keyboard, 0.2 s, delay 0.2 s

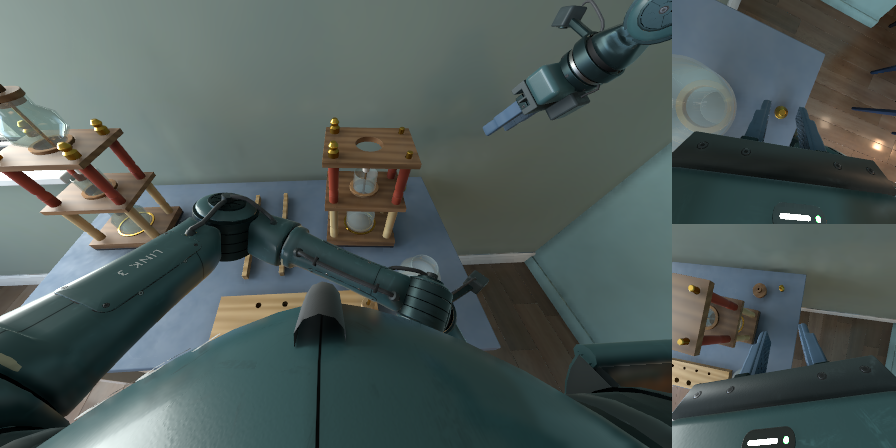R 322 211 429, -20 86 46, 92 0 40, 40. L 219 480 135, 49 87 11, 23 0 -97, 36. Base. Head -3 50. Camera 535, 0 77 64, 100 0 0

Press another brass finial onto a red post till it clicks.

L> f5
